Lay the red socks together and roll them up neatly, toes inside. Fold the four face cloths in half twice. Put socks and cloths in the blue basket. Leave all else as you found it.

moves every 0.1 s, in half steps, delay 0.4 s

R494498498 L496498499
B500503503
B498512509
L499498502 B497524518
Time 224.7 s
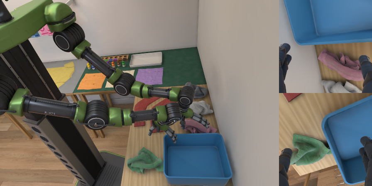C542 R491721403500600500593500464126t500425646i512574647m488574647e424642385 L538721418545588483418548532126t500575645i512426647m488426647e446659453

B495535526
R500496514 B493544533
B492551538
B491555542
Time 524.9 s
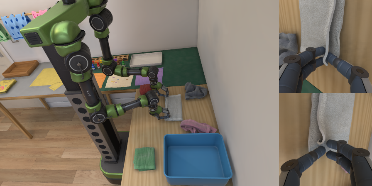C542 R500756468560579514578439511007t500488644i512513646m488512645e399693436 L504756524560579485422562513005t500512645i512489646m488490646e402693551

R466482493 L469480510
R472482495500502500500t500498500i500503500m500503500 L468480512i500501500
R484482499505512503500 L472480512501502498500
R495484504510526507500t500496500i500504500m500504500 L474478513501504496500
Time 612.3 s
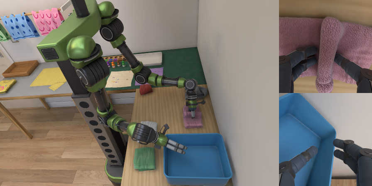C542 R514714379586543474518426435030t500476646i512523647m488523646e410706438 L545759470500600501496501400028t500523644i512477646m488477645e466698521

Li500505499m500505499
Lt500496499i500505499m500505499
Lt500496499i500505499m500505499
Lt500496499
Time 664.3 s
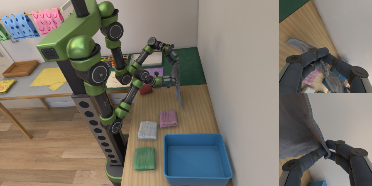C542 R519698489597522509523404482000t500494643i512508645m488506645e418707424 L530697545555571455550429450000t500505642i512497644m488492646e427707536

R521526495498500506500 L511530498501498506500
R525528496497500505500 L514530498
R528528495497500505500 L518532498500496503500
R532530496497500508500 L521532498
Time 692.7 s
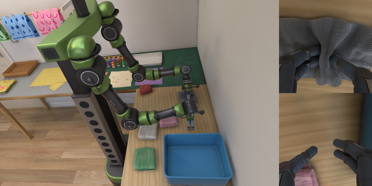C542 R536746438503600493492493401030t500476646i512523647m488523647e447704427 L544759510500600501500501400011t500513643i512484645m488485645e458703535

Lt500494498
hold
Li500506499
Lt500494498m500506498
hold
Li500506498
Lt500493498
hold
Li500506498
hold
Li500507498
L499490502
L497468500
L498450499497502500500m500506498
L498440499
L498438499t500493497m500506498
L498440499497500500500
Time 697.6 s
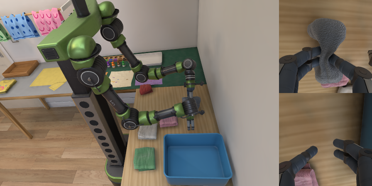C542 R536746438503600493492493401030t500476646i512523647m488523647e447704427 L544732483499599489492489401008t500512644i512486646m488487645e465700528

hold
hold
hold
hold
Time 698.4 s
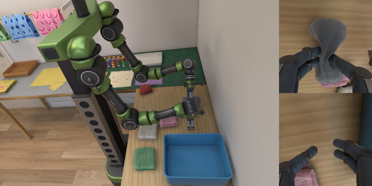C542 R536746438503600493492493401030t500476646i512523647m488523647e447704427 L544732483499599489492489401008t500512644i512486646m488487645e465700528

hold
hold
hold
hold
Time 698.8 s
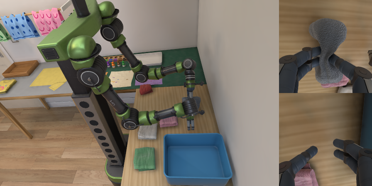C542 R536746438503600493492493401030t500476646i512523647m488523647e447704427 L544732483499599489492489401008t500512644i512486646m488487645e465700528

hold
hold
L497506500
L497514500497500500500
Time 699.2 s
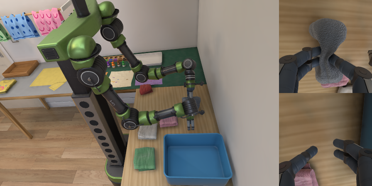C542 R536746438503600493492493401030t500476646i512523647m488523647e447704427 L544732483499599489492489401008t500512644i512486646m488487645e465700528

L497520500
L497520500496500499500
L497518500496500499500
L499514502496500499500
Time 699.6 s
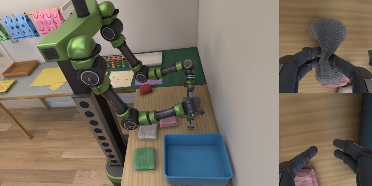C542 R536746438503600493492493401030t500476646i512523647m488523647e447704427 L544732483499599489492489401008t500512644i512486646m488487645e465700528

L500510507492500501500
L500506514487500501500
L499506529484500501500
L500504539483500500500
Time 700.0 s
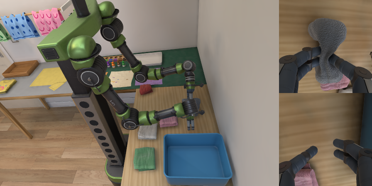C542 R536746438503600493492493401030t500476646i512523647m488523647e447704427 L544736483499599487492487401008t500512644i512487646m488487645e464700529

L502504550482500502500
L504502554482500502500
L503504556482500502500
L502506553483500500500
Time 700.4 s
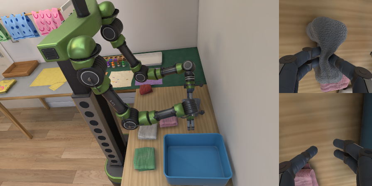C542 R536746438503600493492493401030t500476646i512523647m488523647e447704427 L544737485499598481492481402008t500512644i512487646m488487645e463701531

L501510552482500502500
L502514550480500501500
L502518550479500502500
L503524551477500501500
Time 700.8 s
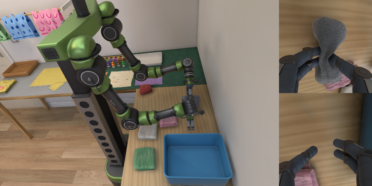C542 R536746438503600493492493401030t500476646i512523647m488523647e447704427 L545738494498595470492470405008t500512644i512487645m488487645e462702535

L502526550477500501500
L503528548477500501500
L503528548479500502500
L503530548479500502500
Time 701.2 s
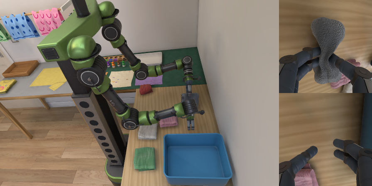C542 R536746438503600493492493401030t500476646i512523647m488523647e447704427 L546740502497591459493459409007t500512644i512487645m488487645e462702539

L501530547480500501500
L502530546480500501500m500505499
L502528543480500501500
L501526540480500501500
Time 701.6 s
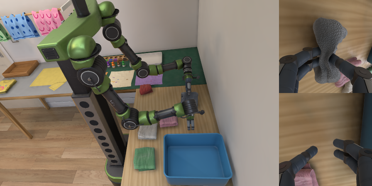C542 R536746438503600493492493401030t500476646i512523647m488523647e447704427 L546745511496584447493446416007t500512644i512487645m488487645e464701543

L501522537484500501500m500505498
L502516533489500502500i500505498
L501514530493500500500
L499512529494500501500
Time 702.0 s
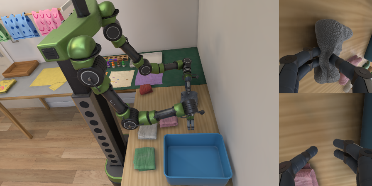C542 R536746438503600493492493401030t500476646i512523647m488523647e447704427 L547751519495577436494436423007t500512644i512488645m488488645e469698548

L499510526494500501500
L500508524494500501500
L500504522493500500500
L499502519
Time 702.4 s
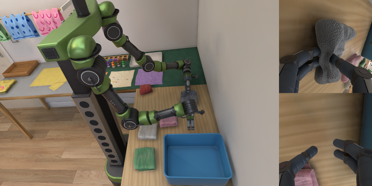C542 R536746438503600492492493401030t500476646i512523647m488523647e447704427 L548754525495571430494430429006t500512644i512488645m488488645e475694552

L499500512496500499500
hold
hold
hold
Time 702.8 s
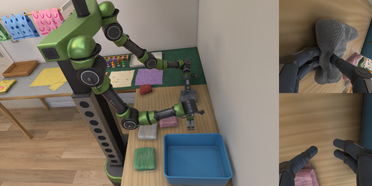C542 R536746438503600492492493401030t500476646i512523647m488523647e447704427 L548756529494568427495427432006t500512644i512488645m488488645e480691556

Lm500505499
hold
hold
L497498498
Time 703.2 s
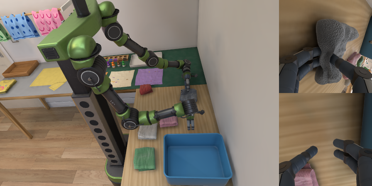C542 R536746438503600492492493401030t500476646i512523647m488523647e447704427 L548756531495567426495426433006t500512644i512488645m488488645e482689558

L495496497
hold
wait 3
L497494500t500495498i500503499m500503499
L497492500t500504500i500495500m500495500
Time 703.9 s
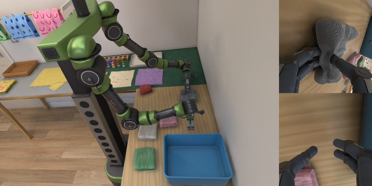C542 R536746438503600492492493401030t500476646i512523647m488523647e447704427 L548756531495567426495426433006t500512644i512488645m488488645e481690557

L499490502t500515502i500486502m500486501
L498490503t500518502i500484502m500484501
L499490509500496500500t500515501i500487501m500487501
L497492518502494501500t500507500i500494500
L498494528503490500500
L498494535503490500500m500499500
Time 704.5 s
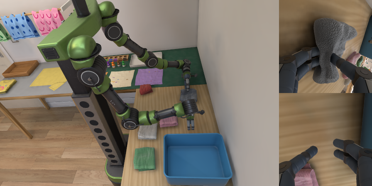C542 R536746438503600492492493401030t500476646i512523647m488523647e447704427 L548755531495567426495426433016t500516644i512483646m488483646e480690557

L497496542503488500500
L499494543503488500500
L497496539503488500500
L495494531504488501500
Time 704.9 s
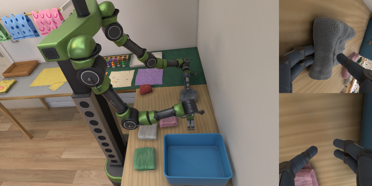C542 R536746438503600492492493401030t500476646i512523647m488523647e447704427 L548754534497567426497426433042t500530645i512471647m488471647e478691558

L492490521510486502500
L491484513516484501500
L485476507520484502500
L479472505522484503500
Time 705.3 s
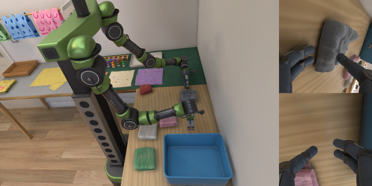C542 R536746438503600492492493401030t500476646i512523647m488523647e447704427 L548754541502569427502427432042t500530645i512471647m488471647e476692560

L475468504522484503500
L472466505522482503500
L469468503522482503500
L466470500522484503500
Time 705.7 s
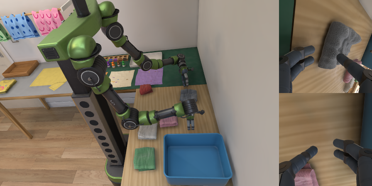C542 R536746438503600492492493401030t500476646i512523647m488523647e447704427 L547752545507574433509433426042t500530645i512471647m488471647e467697557

L462472498523490506500
L458476497523494506500
L450478495523498506500
L442480492523500506500
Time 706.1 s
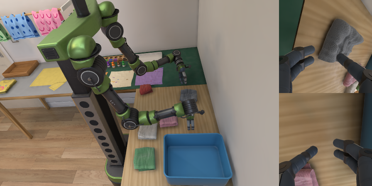C542 R536746438503600492492493401030t500476646i512523647m488523647e447704427 L543747546512583446518444419042t500530645i512471647m488471647e456703551

L433482488524500507500
L424482486524500507500
L417484483524500507500
L412484480524500507500
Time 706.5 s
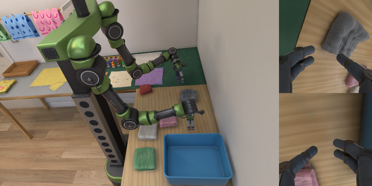C542 R536746438503600492492493401030t500476646i512523647m488523647e447704427 L536743546512590458524457413042t500530645i512471647m488471647e447705547

L404486477524500507500
L398486475524500507500
L392488473523502506500
L396488474521502508500
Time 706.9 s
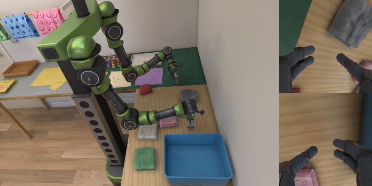C542 R536746438503600492492493401030t500476646i512523647m488523647e447704427 L523740544508596472526471408042t500530645i512471647m488471647e437707541

L425492482515500506500
L461496490508500503500
hold
hold
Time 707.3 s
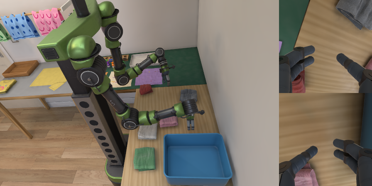C542 R536746438503600492492493401030t500476646i512523647m488523647e447704427 L506738540504599486526486405042t500530645i512471647m488471647e421707535

hold
hold
L497498500
hold
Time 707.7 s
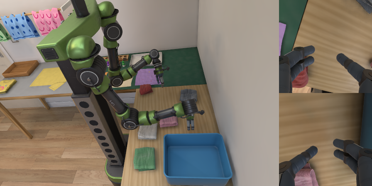C542 R535746438503600493492493401030t500476646i512523647m488523647e447704427 L497737538502600493526493404042t500530645i512471647m488471647e412706532

L499500502
hold
hold
hold
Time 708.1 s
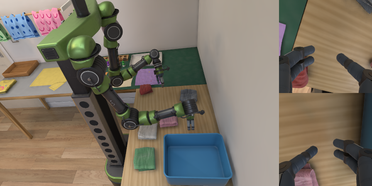C542 R536746438503600493492493401030t500476646i512523647m488523647e447704427 L497737538502600493526493404042t500530645i512471647m488471647e412706532

R469500530502500501500t500496500i500504500m500504500
R443500558
R422500577504500501500t500491500i500509500m500509500
R419500578t500497500i500503500m500503500
R423500573506500502500t500491500i500510500m500509500
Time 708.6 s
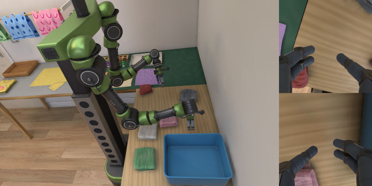C542 R535746438503600493492493401030t500476646i512523647m488523647e446704427 L497737538502600493526493404042t500530645i512471647m488471647e413706532

R430502569t500497500i500504500m500503500
R438502561505500503500t500489500i500511500m500511500
R442502555t500497500i500503500m500504500
R448502547505500503500t500490500i500510500m500511500
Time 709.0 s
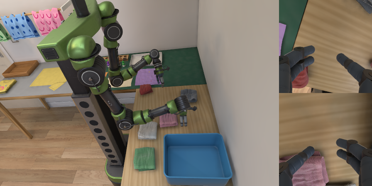C542 R525747449503600494492494400043t500469646i512529647m488530647e437706429 L497737538502600493526493404042t500530645i512471647m488471647e413706532

R454502541506500502500t500497500i500503500m500504500
R462504534t500489500i500511500m500511500
R469504527504500501500t500491500i500509500m500509500
R475508519
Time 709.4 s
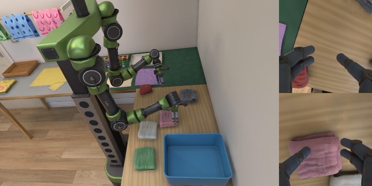C542 R513747461501600496492496400059t500461646i512538647m488537647e428707429 L497737538502600493526493404042t500530645i512471647m488471647e413706532

R480512515
R482518512
R486524510
R488526506
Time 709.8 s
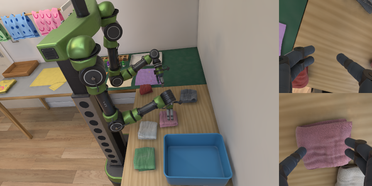C542 R506748467501600499492499400078t500452646i512547647m488547647e423707428 L497737538502600493526493404042t500530645i512471647m488471647e413706532

R492524504
R493522503
R497518500
R497514500
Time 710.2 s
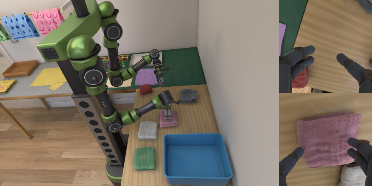C542 R503751470500600499492499400084t500449646i512550647m488550647e420707428 L497737538502600493526493404042t500530645i512471647m488471647e413706532

R498512499
R498510499
R498510499
hold
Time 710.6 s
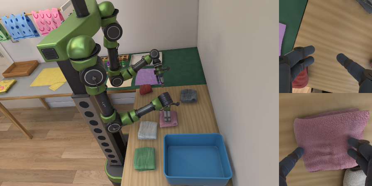C542 R503755470500600499492499400084t500449646i512550647m488550647e419707427 L497737538502600493526493404042t500530645i512471647m488471647e413706532

Ri500501500
hold
hold
Rt500502500i500499500m500498500
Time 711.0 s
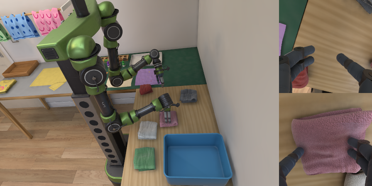C542 R503757470500600499492499400084t500449646i512550647m488550647e419707427 L497737538502600493526493404042t500530645i512471647m488471647e413706532

R498502499t500506500i500495500m500495500
R498504499t500511500i500491500m500491500
Rt500510499i500491500m500491500
R497502500t500509499i500491500m500491500
Rt500506499i500492500m500492500
Rt500503500i500495500m500494500
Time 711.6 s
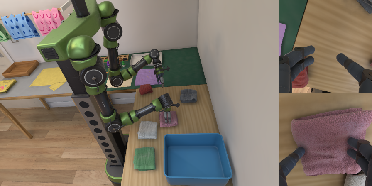C542 R503757470500600499492499400079t500452646i512549647m488549647e419707427 L497737538502600493526493404042t500530645i512471647m488471647e413706532

Rt500498500i500499500m500499500
Rt500493501i500504500m500504500
Rt500492500i500505500m500505500
Rt500494500i500506500m500505500
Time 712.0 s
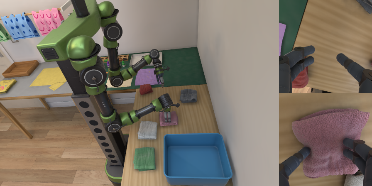C542 R503757470500600499492499400061t500462645i512540647m488541647e419707427 L497737538502600493526493404042t500530645i512471647m488471647e413706532

Rm500505500
Ri500505500
Rm500504500
Rt500504500i500498500m500497500
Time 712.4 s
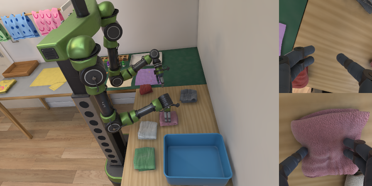C542 R503757471500600499492499400070t500456645i512542646m488542646e419707427 L497737538502600493526493404042t500530645i512471647m488471647e413706532

Rt500508500i500493500m500493500
Rt500512499i500489500m500490500
Rm500490500
Rt500508500i500491500m500491500
Rm500493500
Rt500502500m500496500
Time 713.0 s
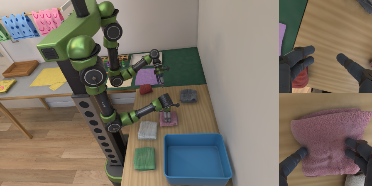C542 R503757470500600499492499400070t500457645i512544646m488544646e419707427 L497737538502600493526493404042t500530645i512471647m488471647e413706532

Rt500497500i500499500m500499500
Rt500493500i500503500m500503500
Rt500493500i500505500m500504500
Rm500505500
